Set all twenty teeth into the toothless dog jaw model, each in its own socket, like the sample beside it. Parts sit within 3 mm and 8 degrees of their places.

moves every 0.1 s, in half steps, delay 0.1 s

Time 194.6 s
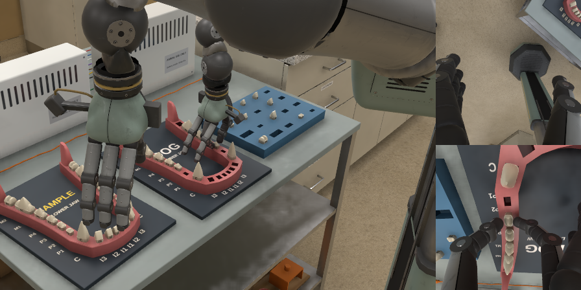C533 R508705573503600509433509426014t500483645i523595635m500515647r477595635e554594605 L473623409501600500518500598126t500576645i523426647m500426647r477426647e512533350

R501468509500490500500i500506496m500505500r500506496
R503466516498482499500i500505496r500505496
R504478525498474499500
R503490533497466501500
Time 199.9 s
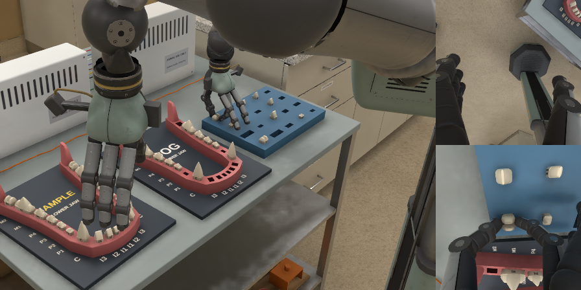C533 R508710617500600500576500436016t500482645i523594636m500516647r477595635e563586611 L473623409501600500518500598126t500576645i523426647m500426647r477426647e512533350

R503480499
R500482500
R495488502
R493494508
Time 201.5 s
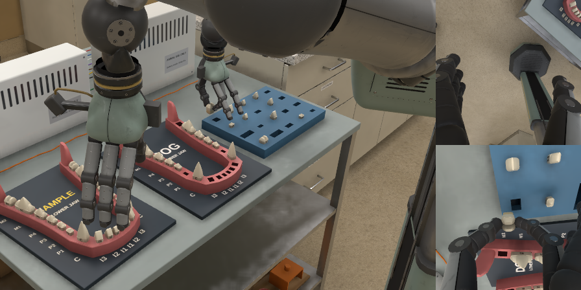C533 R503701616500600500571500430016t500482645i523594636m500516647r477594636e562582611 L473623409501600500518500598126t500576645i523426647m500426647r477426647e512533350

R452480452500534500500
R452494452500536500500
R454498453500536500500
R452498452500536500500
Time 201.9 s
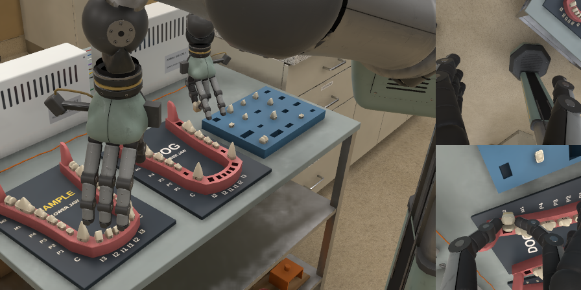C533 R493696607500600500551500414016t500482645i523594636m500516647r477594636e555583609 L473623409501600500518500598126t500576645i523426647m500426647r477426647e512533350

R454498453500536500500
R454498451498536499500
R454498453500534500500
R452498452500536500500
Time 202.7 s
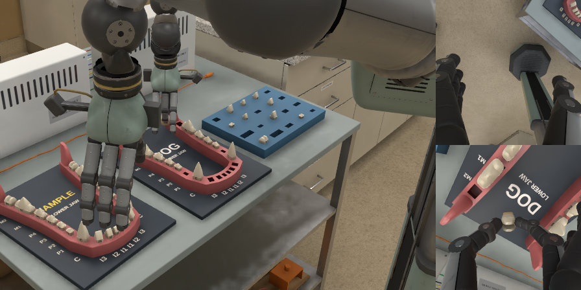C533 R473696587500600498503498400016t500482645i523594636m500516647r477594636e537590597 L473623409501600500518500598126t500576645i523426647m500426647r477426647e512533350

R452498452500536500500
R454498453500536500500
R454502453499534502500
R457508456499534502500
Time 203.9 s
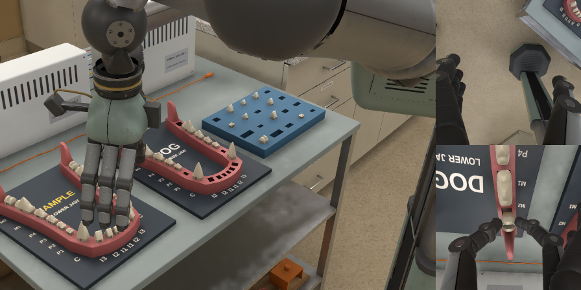C533 R452702567498600498450497413016t500482645i523594636m500516647r477594636e519598575 L473623409501600500518500598126t500576645i523426647m500426647r477426647e512533350

R503500499501500498500
R502504501500500494500
R502504501499498491500
R502504501
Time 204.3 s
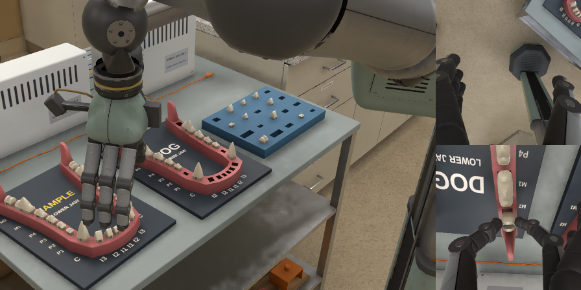C533 R452703567501600498450499413016t500482645i523594636m500516647r477594636e517598572 L473623409501600500518500598126t500576645i523426647m500426647r477426647e512533350

R504506500501500498500
R506506500
R506506500
R504506501
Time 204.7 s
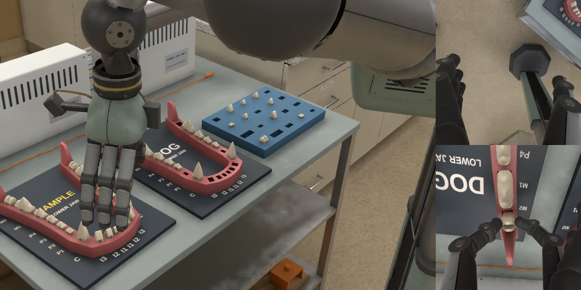C533 R451704567503600498451500413016t500482645i523594636m500516647r477594636e515598568 L473623408501600500518500598126t500576645i523426647m500426647r477426647e512533350

R504506500
R503506499
R504506501
hold
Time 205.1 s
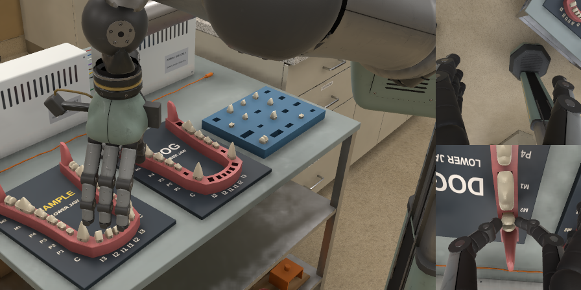C533 R452706567503600498451500413016t500482645i523594636m500516647r477594636e514599566 L473623409501600500518500598126t500576645i523426647m500426647r477426647e512533350

hold
hold
Rt500501500m500498500
R503496499t500499500m500499500
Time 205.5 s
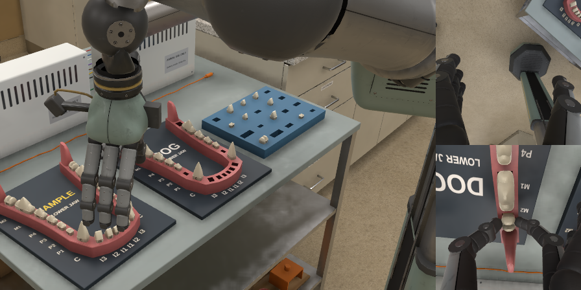C533 R452707567503600498451500413016t500482645i523594636m500516647r477594636e514599565 L473623409501600500518500598126t500576645i523426647m500426647r477426647e512533350

Rm500501500
Rt500499500
R504496500t500499500m500501500
R504492500t500499500m500502500
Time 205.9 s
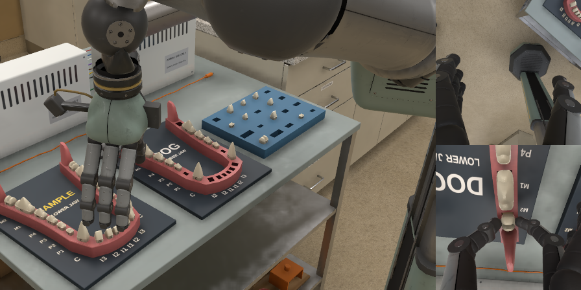C533 R451707567503600498451500413019t500481645i523594636m500517647r477594636e514599565 L473623409501600500518500598126t500576645i523426647m500426647r477426647e512533350

R504484500t500497500m500503500
R506476500i500503498r500503498
R514466503500504500500i500506496r500506495
R522462504500510500500i500506495r500506495
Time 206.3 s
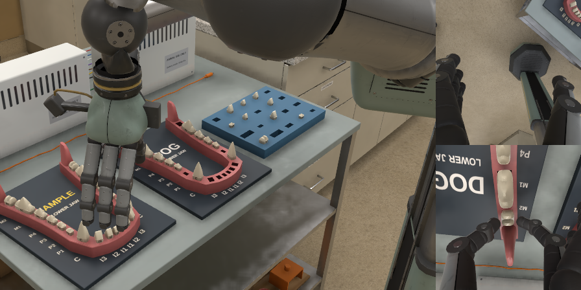C533 R451704567503600498451500413023t500479645i523594636m500520647r477594636e515598568 L473623409501600500518500598126t500576645i523426647m500426647r477426647e512533350

R536472507500518500500i500505496e530488552
R552486511500526500500r500504496
R561494514500532500500
R566498516500536500500i500501499r500504496
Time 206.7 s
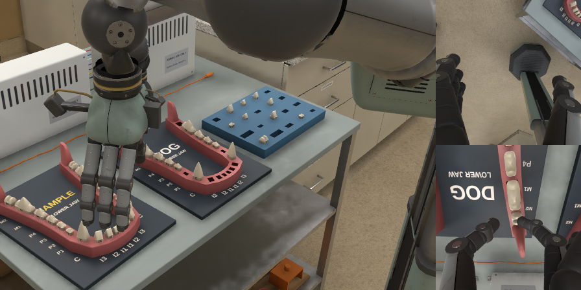C533 R458698568503600498440500420025t500478645i523602630m500521647r477598633e523596581 L473623409501600500518500598126t500576645i523426647m500426647r477426647e512533350

R567498514499536502500r500504496
R567498514499536502500r500504496
R567498514500536500500
R567500514500536500500
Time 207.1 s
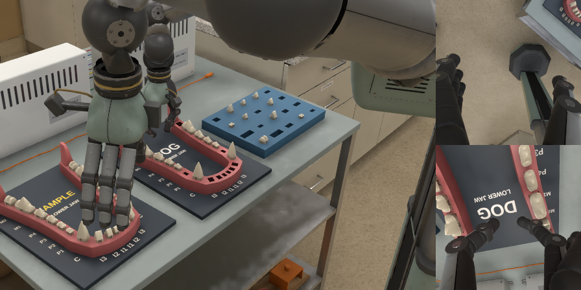C533 R472698572501600498421499439025t500478645i523602629m500521647r477598633e537598593 L473623409501600500518500598126t500576645i523426647m500426647r477426647e512533350

R567500514500536500500
R567500514500538500500
R567498514500538500500r500504496
R565498514500536500500
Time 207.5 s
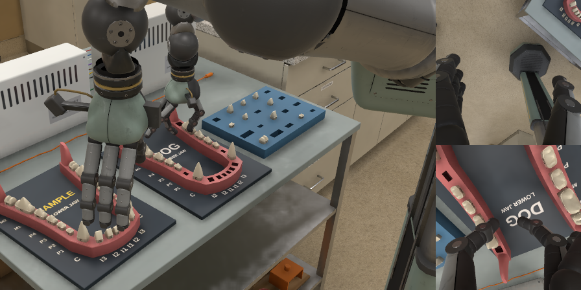C533 R487698575500600498407499464025t500478645i523602629m500521647r477597634e550598601 L473623409501600500518500598126t500576645i523426647m500426647r477426647e512533350

R567500514501536498500
R567500514501536498500
R565498514502536501500r500504497
R565498514502536501500
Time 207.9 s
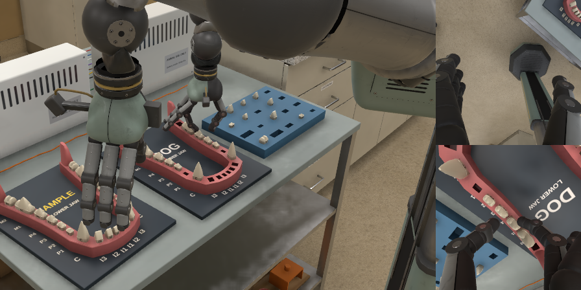C533 R501698579500600498400500491025t500478645i523602629m500521647r477597634e562596607 L473623409501600500518500598126t500576645i523426647m500426647r477426647e512533350

R567498514500536500500
R567498514500536500500r500504496
R567498514500536500500
R567500514500536500500r500504497
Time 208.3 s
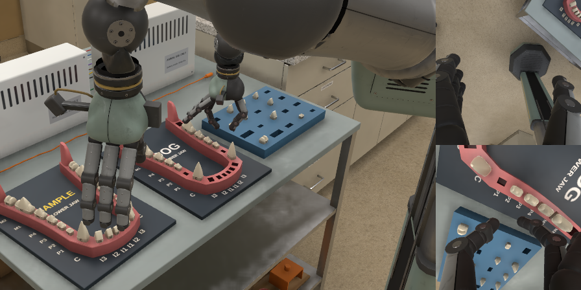C533 R515698582500600499402500518025t500478645i523602629m500521647r477600632e574591611 L473623409501600500518500598126t500576645i523426647m500426647r477426647e512533350

R567500514500536500500r500503498
R565498514501536498500r500503497
R565500514501536498500
R563504513502536501500r500502498
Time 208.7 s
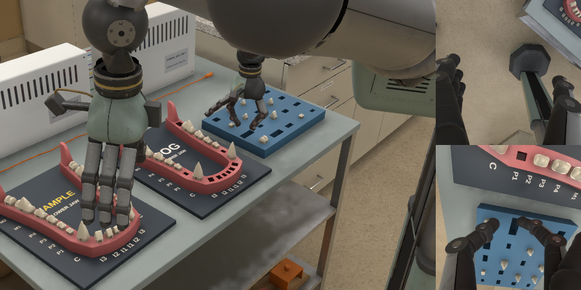C533 R529698585500600499410500544025t500478645i523602629m500521647r477601630e584584614 L473623409501600500518500598126t500576645i523426647m500426647r477426647e512533350

R555512512502530501500
R540518508500522500500
R524518505500512500500
R510514502500504500500
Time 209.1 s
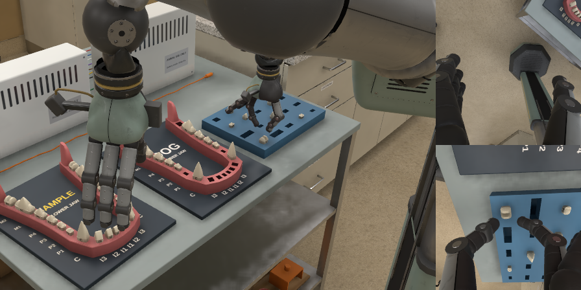C533 R540700588500600500423500563025t500478645i523602629m500521647r477601631e590579615 L473622409501600500518500598126t500576645i523426647m500426647r477426647e512533350

hold
R503500499
hold
hold
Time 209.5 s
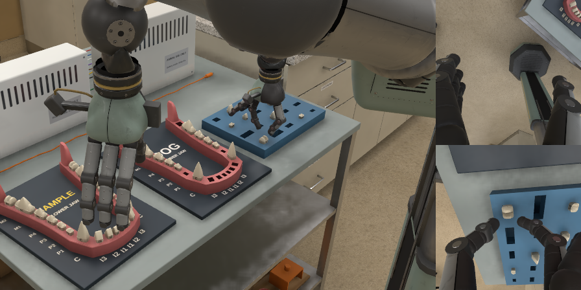C533 R541702589500600500424500565025t500478645i523602629m500521647r477601631e590579615 L473623409501600500518500598126t500576645i523426647m500426647r477426647e512533350

R501512498
R501524498
R501530498
R500528500t500502500m500497500r500502498
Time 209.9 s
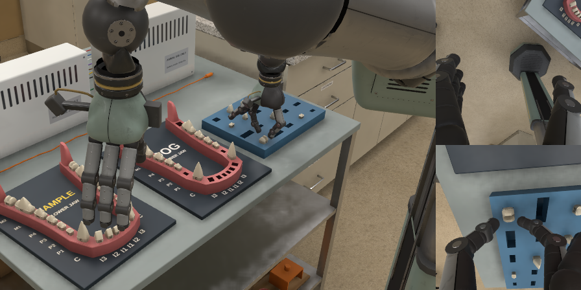C533 R541706589500600500424500565025t500478645i523602629m500521647r477601631e589581615 L473623409501600500518500598126t500576645i523426647m500426647r477426647e512533350

R503522499t500506500m500494500
R503514499
Rt500506500m500494500r500502498
Rt500502499m500497499
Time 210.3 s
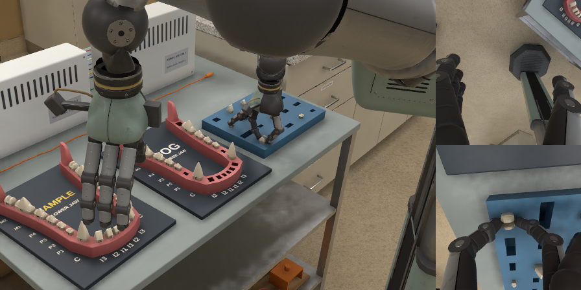C533 R541710588500600500424500565017t500482645i523602629m500516647r477600631e588585614 L473623409501600500518500598126t500576645i523426647m500426647r477426647e512533350

Rt500502499i500497503m500495498r500500499
Ri500496504r500499500
Ri500495504r500499500
Rr500501499
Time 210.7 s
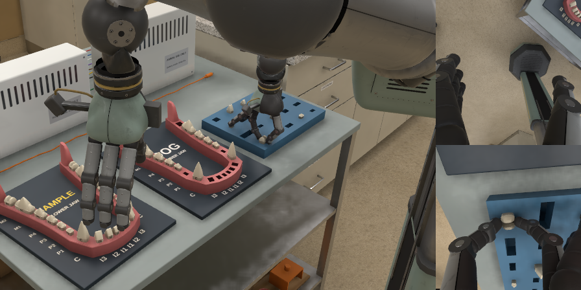C533 R541710588500600500424500565016t500482645i523601631m500516647r477597634e588585614 L473623409501600500518500598126t500576645i523426647m500426647r477426647e512533350

hold
Ri500497502
hold
hold
